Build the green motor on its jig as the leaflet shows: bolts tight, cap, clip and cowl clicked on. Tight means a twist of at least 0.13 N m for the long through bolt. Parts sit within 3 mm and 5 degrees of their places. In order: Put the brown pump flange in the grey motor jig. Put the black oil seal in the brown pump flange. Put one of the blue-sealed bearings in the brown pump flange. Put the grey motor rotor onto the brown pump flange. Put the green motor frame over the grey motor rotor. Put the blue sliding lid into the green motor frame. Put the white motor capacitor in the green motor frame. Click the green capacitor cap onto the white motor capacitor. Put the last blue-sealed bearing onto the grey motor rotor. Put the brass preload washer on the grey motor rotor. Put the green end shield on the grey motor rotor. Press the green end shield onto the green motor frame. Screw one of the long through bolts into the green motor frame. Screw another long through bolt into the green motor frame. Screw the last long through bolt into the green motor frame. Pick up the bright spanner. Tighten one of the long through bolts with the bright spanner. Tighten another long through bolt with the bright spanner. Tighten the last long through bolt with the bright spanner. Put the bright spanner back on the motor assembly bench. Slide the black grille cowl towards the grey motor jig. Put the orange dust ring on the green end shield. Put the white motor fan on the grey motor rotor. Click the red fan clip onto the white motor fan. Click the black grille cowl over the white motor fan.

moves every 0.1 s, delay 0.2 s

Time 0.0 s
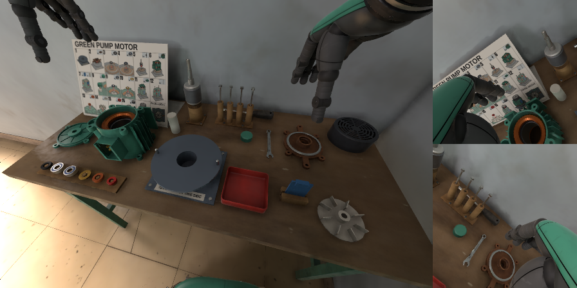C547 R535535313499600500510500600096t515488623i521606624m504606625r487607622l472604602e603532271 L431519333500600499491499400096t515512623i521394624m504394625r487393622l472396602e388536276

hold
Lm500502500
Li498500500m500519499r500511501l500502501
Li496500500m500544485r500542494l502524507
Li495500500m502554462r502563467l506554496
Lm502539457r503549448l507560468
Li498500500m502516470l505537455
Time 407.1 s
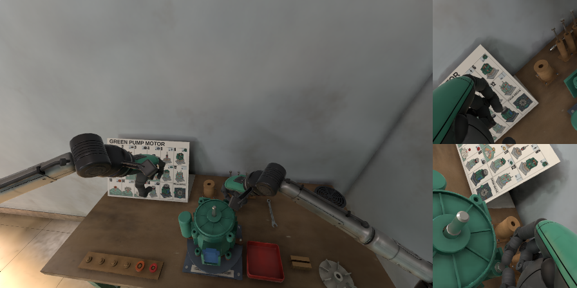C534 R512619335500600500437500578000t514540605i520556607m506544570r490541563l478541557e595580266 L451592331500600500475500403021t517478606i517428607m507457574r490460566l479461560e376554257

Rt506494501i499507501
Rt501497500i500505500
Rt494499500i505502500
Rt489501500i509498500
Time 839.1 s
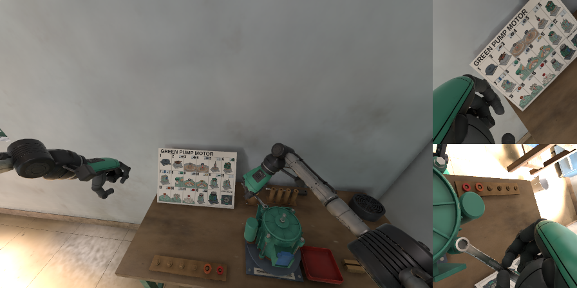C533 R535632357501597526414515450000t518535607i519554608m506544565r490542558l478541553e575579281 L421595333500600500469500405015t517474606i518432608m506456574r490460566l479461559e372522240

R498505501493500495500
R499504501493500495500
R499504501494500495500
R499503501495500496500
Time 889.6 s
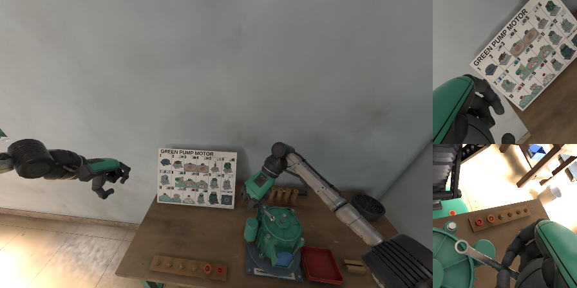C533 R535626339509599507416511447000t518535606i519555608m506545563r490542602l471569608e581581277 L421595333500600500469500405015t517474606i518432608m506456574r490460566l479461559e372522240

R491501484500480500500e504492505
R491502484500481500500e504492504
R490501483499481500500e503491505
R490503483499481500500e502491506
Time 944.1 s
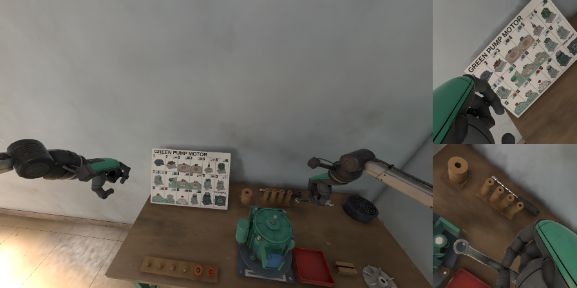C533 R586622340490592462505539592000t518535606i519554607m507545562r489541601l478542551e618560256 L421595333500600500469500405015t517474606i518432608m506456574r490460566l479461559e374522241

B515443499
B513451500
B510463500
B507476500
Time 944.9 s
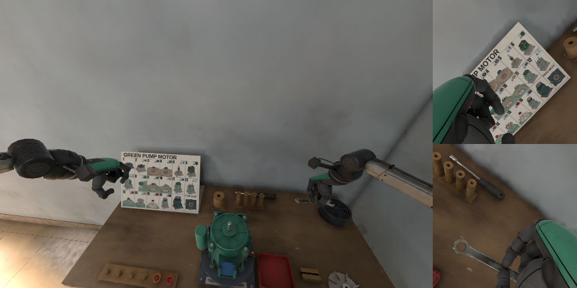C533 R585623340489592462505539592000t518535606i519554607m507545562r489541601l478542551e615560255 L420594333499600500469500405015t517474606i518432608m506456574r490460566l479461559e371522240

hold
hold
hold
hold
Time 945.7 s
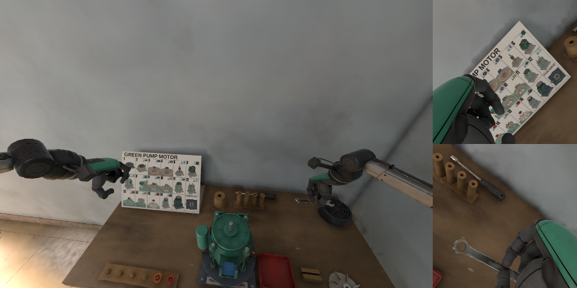C533 R586622340490592462505539592000t518535606i519554607m507545562r489541601l478542551e617560256 L421595333500600500469500405015t517474606i518432608m506456574r490460566l479461559e373522240

R501514500e498523499 L501514500e501512500
R500522499e498531499 L500521500e501518500
R499525500e498532499 L500525500e501521501
R499527500e498532500 L500527500e501521502
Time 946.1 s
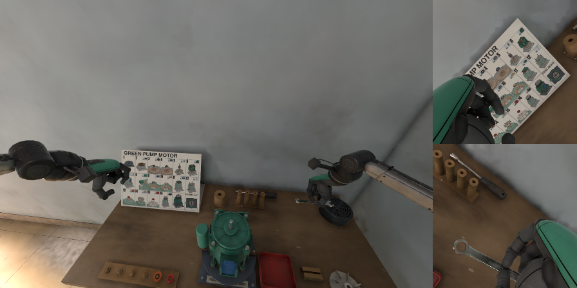C533 R586623340489592462505539592000t518535606i519554607m507545562r489541601l478542551e616560255 L421595333500600500469500405015t517474606i518432608m506456574r490460566l479461559e372520240

R500527500e498531500 L500527500e501521502
R500524500e499529500 L500524500e501520502
R500520500e500525500 L500519500e501517501
R500518499e501523501 L500518500e501516501
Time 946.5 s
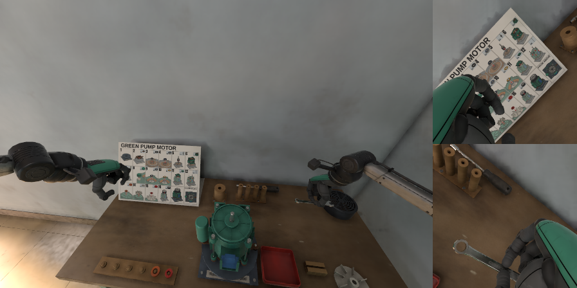C534 R586624338489592462505539592000t518535606i519554607m507545562r489541601l478542551e615565253 L421597331500600500469500405015t517474606i518432608m506456574r490460566l479461559e373520240

R500520499e501524501 L500520500e502517501
R500522500499500500500e500527501 L500522500e502518501
R500522500e500527501 L500522500499500500500e502518502
R500521500e501526501 L500521500e502517502
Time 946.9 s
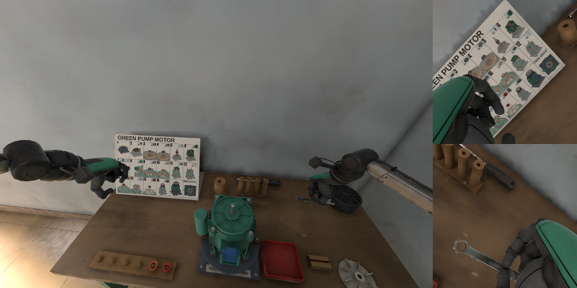C535 R585624336489592462505539592000t518535606i519554607m507545562r489541601l478542551e615564252 L420596330500600500469500405015t517474606i518432608m506456574r490460566l479461559e373517238

R500522500e501526500 L500523500e502517502
R500523500e501527500 L500523500e502517501
R500523500e501527500 L500523500e503516501
R500522500e501528500 L500522500e503516501
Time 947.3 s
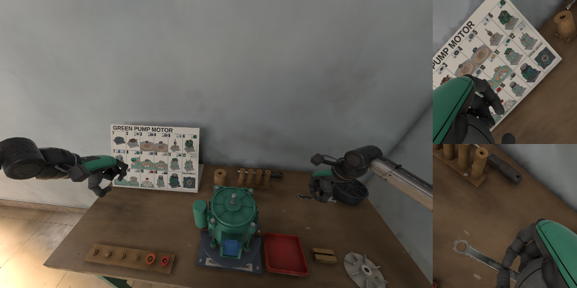C537 R585623334489591461505540592000t518535606i519554607m507545562r489541601l478542551e615565249 L420595327500600499469499405015t517474606i518432608m506456574r490460566l479461559e373514236

R500521500e501528500 L500521500e503515500
R500517500e502526500 L500517499501500500500e504513498
R500510500501500500500e502521500 L500511499e504509497
R501503500e500513499
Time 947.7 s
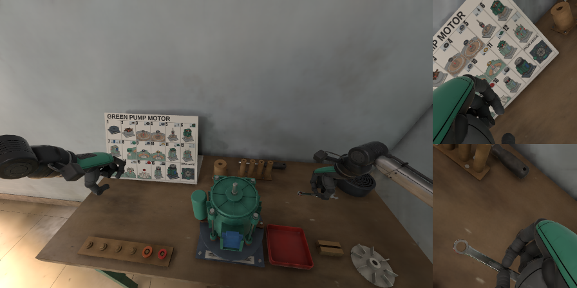C539 R584620330489591461505540592000t518535606i519554607m507545562r489541601l478542551e615567246 L420593323500600500469499405015t517474606i518432608m506456574r490460566l479461559e375510233

hold
hold
hold
hold
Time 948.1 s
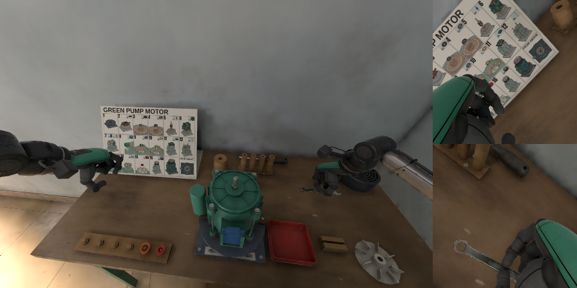C539 R584618329489592462505539592000t518535606i519554607m507545562r489541601l478542551e615567244 L420591322500600500469500405015t517474606i518432608m506456574r490460566l479461559e375508231

hold
R499501501500504499500
R498502503501508498500
R497503505501513497500
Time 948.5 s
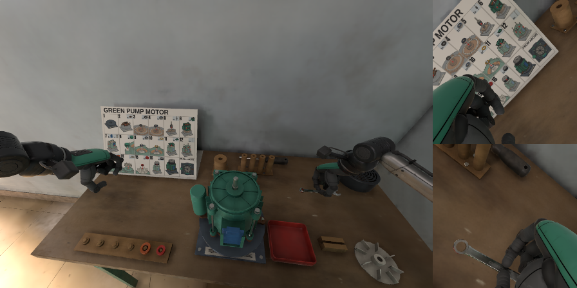C539 R584618329489592462505539592000t518535606i519554607m507545562r489541601l478542551e615568244 L420591322500600500469500405015t517474606i518432608m506456574r490460566l479461559e375508231

R497504505501516496500
R497504506501518496500
R497504507502519495500
R496504507502519495500
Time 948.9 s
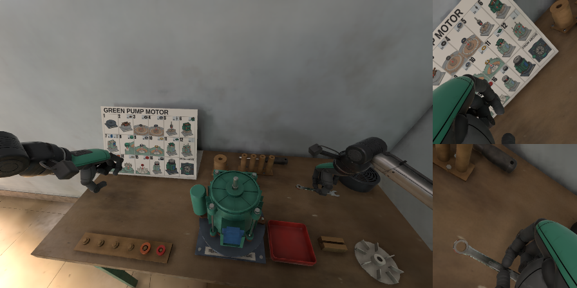C539 R583620331486593466527537589000t518535606i519554607m507545562r489541601l478542551e613569246 L420591322500600500469500405015t517474606i518432608m506456574r490460566l479461559e375508231

R496504506502519495500
R496504506501519496500
R496504507502519496500
R496504507502519495500
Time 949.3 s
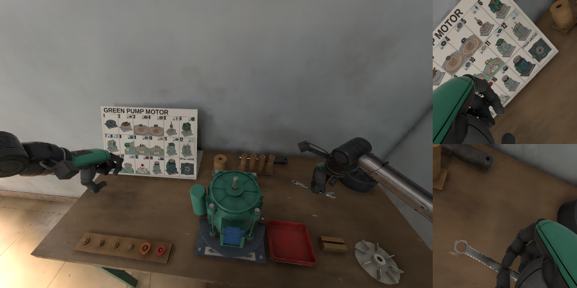C539 R582622334484595473552532579000t518535606i519554607m507545562r489541601l478542551e610572249 L420591322500600500469500405015t517474606i518432608m506456574r490460566l479461559e375508231

R497504507501520495500
R496504506501520495500
R496504506501519496500
R495504506502519495500
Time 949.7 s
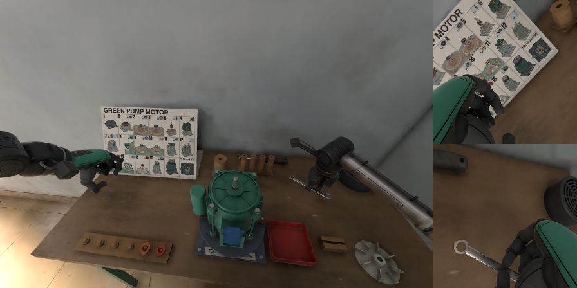C539 R580623337483596478571527565000t518535606i519554607m507545562r489541601l478542551e606575252 L420591322500600500469500405015t517474606i518432608m506456574r490460566l479461559e375508231

R496504507502519495500
R495505507501519495500
R496504507501519496500
R496504506502519496500
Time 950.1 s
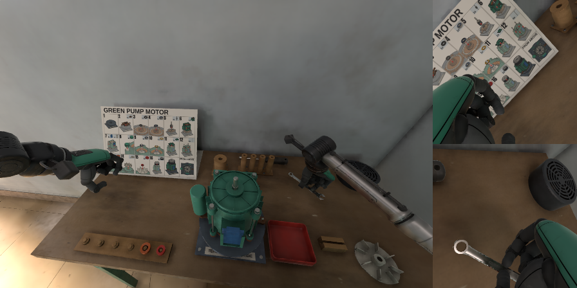C539 R579625340484598486587521544000t518535606i519554607m507545562r489541601l478542551e600578257 L420591322500600500469500405015t517474606i518432608m506456574r490460566l479461559e375508231

R496504506502519495500
R496504506501520495500e483501516
R495504507501519495500
R496504507501519496500
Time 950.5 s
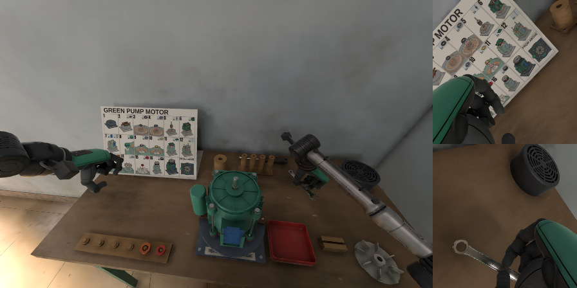C539 R577627343487599492598514516000t518535606i519554607m507545562r489541601l478542551e591580264 L420591322500600500469500405015t517474606i518432608m506456574r490460566l479461559e375508231

R495505506502518496500
R497511505501515496500
R497518504501511497500
R499522502
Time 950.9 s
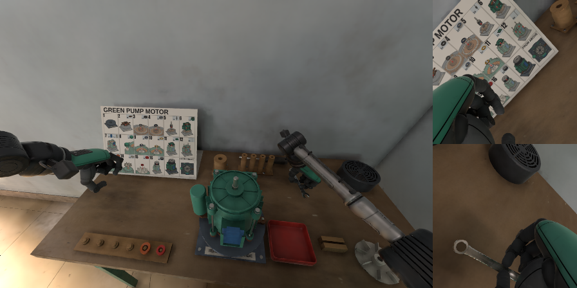C539 R575629346492600497599508492000t518535606i519554607m507545562r489541601l478542551e584580270 L420591322500600500469500405015t517474606i518432608m506456574r490460566l479461559e375508231

R499521501
R500513500
hold
hold
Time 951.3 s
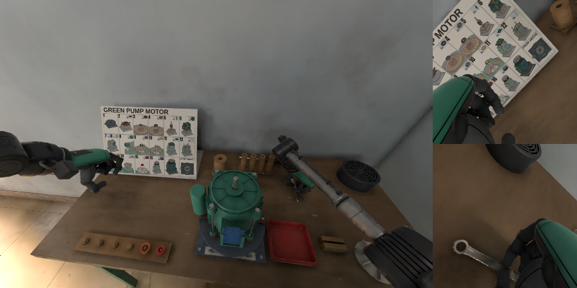C539 R575637347493600498599507487000t518535606i519554607m507545562r489541601l478542551e580582270 L420591322500600500469500405015t517474606i518432608m506456574r490460566l479461559e375508231

hold
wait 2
R500502500
R500505500
R500506500
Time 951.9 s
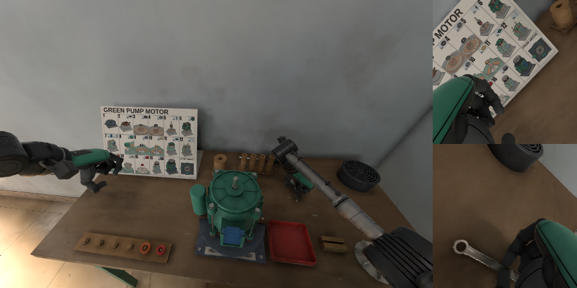C539 R575637347493600498599507487000t518535606i519554607m507545562r489541601l478542551e580582270 L420591322500600500469500405015t517474606i518432608m506456574r490460566l479461559e375508231

R500506500
R500506499
R500506499
R500506500
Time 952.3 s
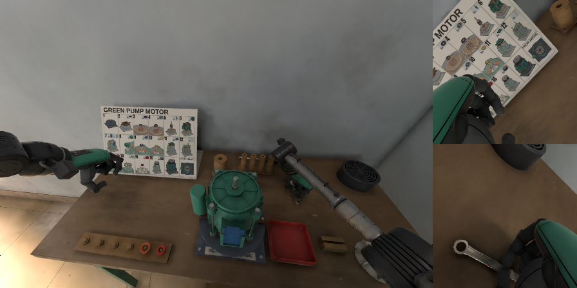C539 R575640347493600498599507487000t518535606i519554607m507545562r489541601l478542551e579582270 L420591322500600500469500405015t517474606i518432608m506456574r490460566l479461559e375508231

R500506500
R500499500
Rr500503503
Rt500504498i500498499
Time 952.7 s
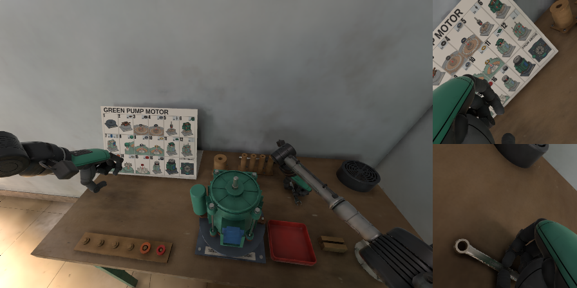C539 R575641347493600498599507487000t518535606i519555608m507545562r489541601l478542551e579583270 L420591322500600500469500405015t517474606i518432608m506456574r490460566l479461559e375508231

Rr500503503
Rr500503503
hold
Rt501503498
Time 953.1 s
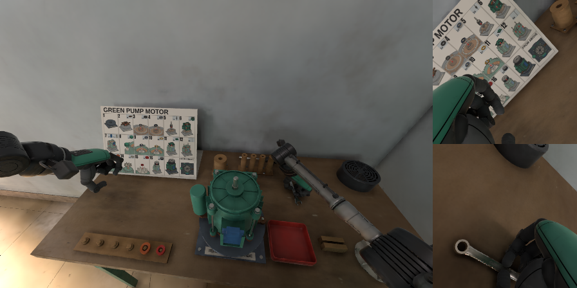C539 R575641347493600498599507487000t518535606i519555608m507545562r489545605l478542551e579583270 L420591322500600500469500405015t517474606i518432608m506456574r490460566l479461559e375508231

Rt500501499i500499499r500501500
Rt500499500i500500499r500499499
Ri500501500
Rt500498500i500502500
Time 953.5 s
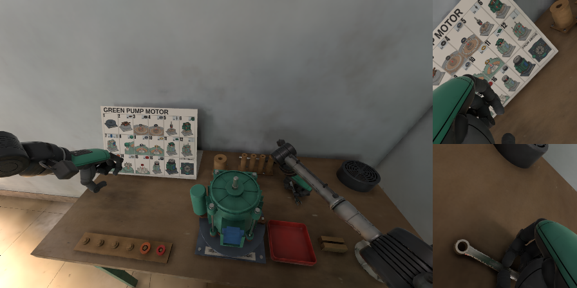C539 R575641347493600498599507487000t518535606i519556608m507545562r489545605l478542551e579582270 L420591322500600500469500405015t517474606i518432608m506456574r490460566l479461559e375508231

Rt500497500i500503500
Rt500495500i499507500m500499503r500495489l500499502
R501500500t500492501i499510500m500499507r501493478l500499504
Rt500495501i499508500m500498507r501497474l500498505
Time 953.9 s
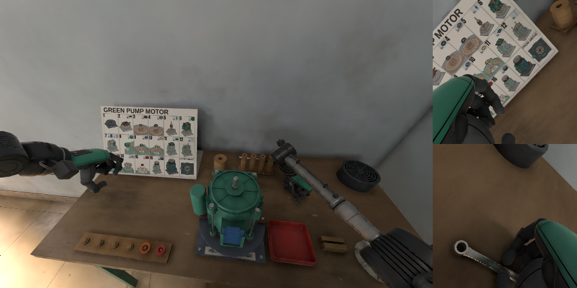C539 R575641347493600498599507487006t517531606i518560608m507545563r489543601l479541552e579583270 L420591322500600500469500405015t517474606i518432608m506456574r490460566l479461559e375508231

R500500500500501500500t500498500m500500506r501500480l500498505
Rm499500505r500500489l500499504
Rr500500492
Rm500500502r500501495
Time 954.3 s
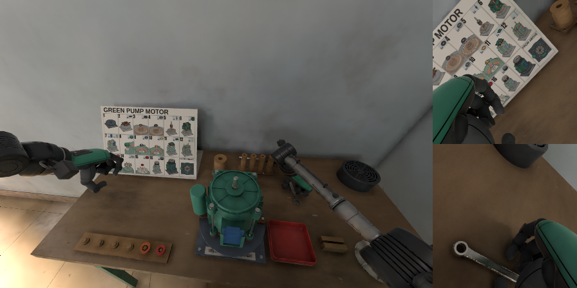C539 R575641347493600498599507486014t517526606i517568608m506543572r490539573l479539558e579582270 L420591322500600500469500405015t517474606i518432608m506456574r490460566l479461559e375508231

Rr500501496
hold
hold
R500490499
R500480499
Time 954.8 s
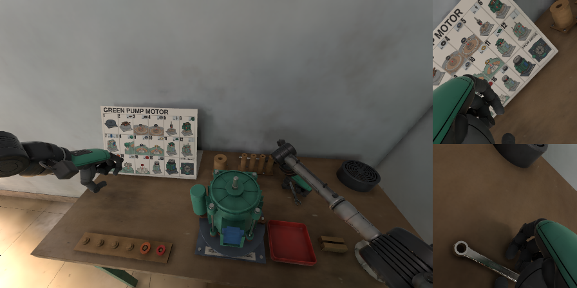C539 R575641347493600498599507486014t517526606i517568608m506543574r490540567l478539559e579582270 L420591322500600500469500405015t517474606i518432608m506456574r490460566l479461559e375508231

R501475500
R501477500
R500480500
R500484500
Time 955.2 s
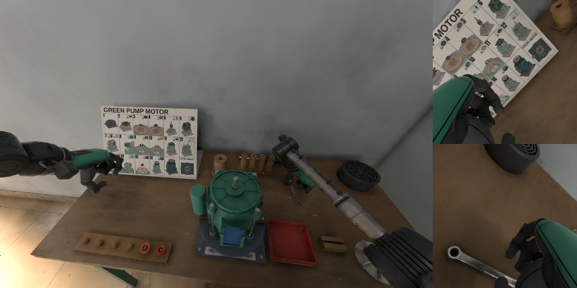C539 R575633347493600498599507486014t517526606i517568608m506543574r490540567l478539559e581581270 L420591322500600500469500405015t517474606i518432608m506456574r490460566l479461559e375508231

R500491500
hold
hold
hold
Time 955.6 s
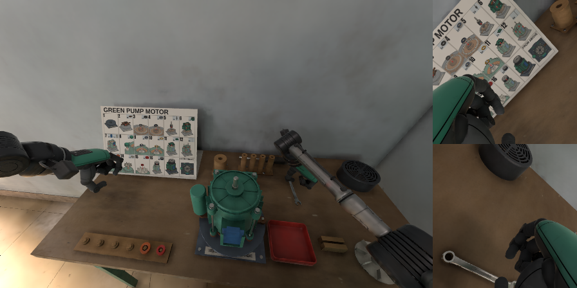C539 R575628347493600498599507486014t517526606i517568608m506543574r490540567l478539559e582580271 L420591322500600500469500405015t517474606i518432608m506456574r490460566l479461559e375508231

Rt500499501i499503501m500500501
Rt500488511i499515506m499504513r500500504l501500502
Rt500468515i500539507m498527535r498510528l501500517
Rt498450505i502550500m497565537r496544547l497519540
Rt497453491i505542492m499577518r494580533l492561538
Rt498469485i504523491m500554499r497572510l490580508
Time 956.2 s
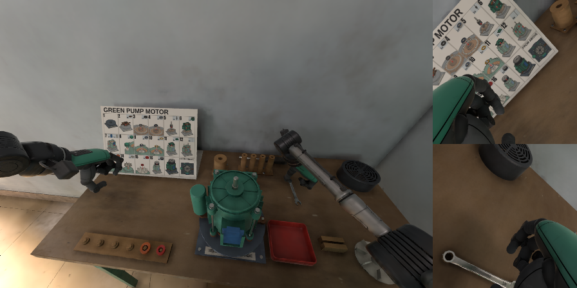C539 R575628347493600498599507486058t518504620i516597616m505558602r489543587l480538571e582580271 L420591322500600500469500405015t517474606i518432608m506456574r490460566l479461559e375508231

Rm501523494r502546490l493559487
Rm500510496r503518492l499525484
Rr502508495l501509491
R508497501500497500500l500506493
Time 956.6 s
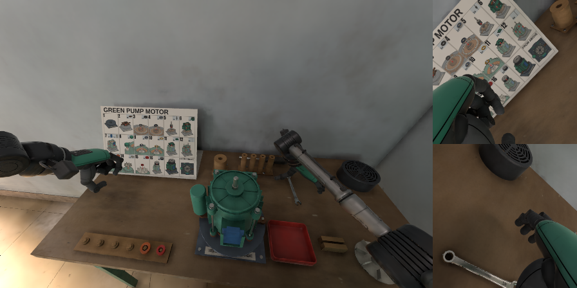C539 R575629347493600498599507486096t515464607i521629607m504625611r485622609l469615594e582580271 L420591322500600500469500405015t517474606i518432608m506456574r490460566l479461559e375508231

R523494504501493499500
R539490508501488499500
R549488509501485499500
R553486510501484499500e531485489
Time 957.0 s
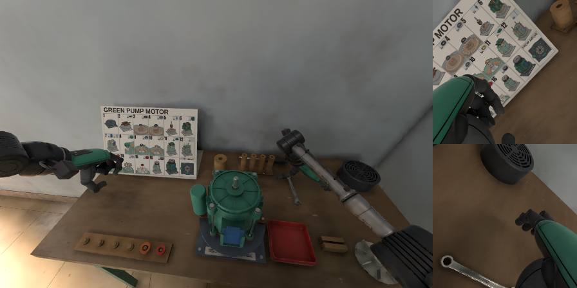C539 R581627348494600498600506493096t515464606i521629607m504630608r487630604l469625584e587579269 L420591322500600500469500405015t517474606i518432608m506456574r490460566l479461559e375508231

R554486510502484499500e530484488
R555485511502484499500e527484488
R555486511502483498500e524485489
R555486511502483498500
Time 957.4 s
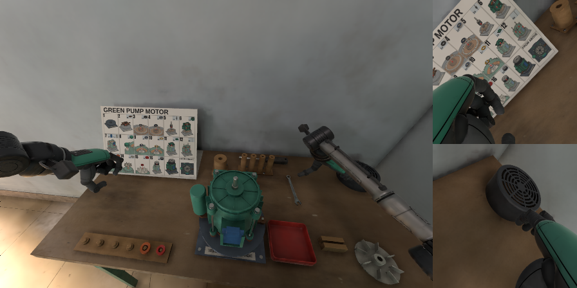C539 R602622352495600498599505515096t515464606i521629607m504630608r487630604l469625584e598573265 L420591322500600500469500405015t517474606i518432608m506456574r490460566l479461559e375508231

R555486510502483499500
R554485510502484499500
R553486510502484498500
R546492510502486498500
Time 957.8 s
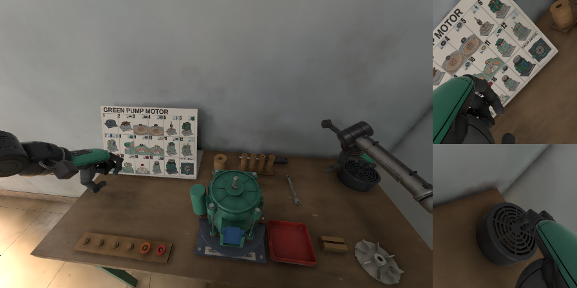C539 R624616357498600498592503538096t515464606i521629607m504630608r487630604l469625584e605567262 L420591322500600500469500405015t517474606i518432608m506456574r490460566l479461559e375508231

R537503508502489499500
R524513505502493499500
R511519503
R502518501
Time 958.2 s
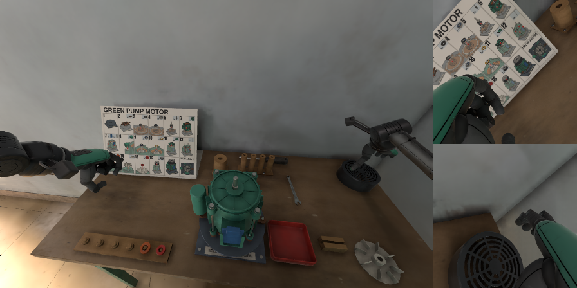C539 R641614360500600499585501553096t515464606i521629607m504630608r487630604l469625584e607564262 L420591322500600500469500405015t517474606i518432608m506456574r490460566l479461559e375508231

R499511500500500500500
hold
hold
hold
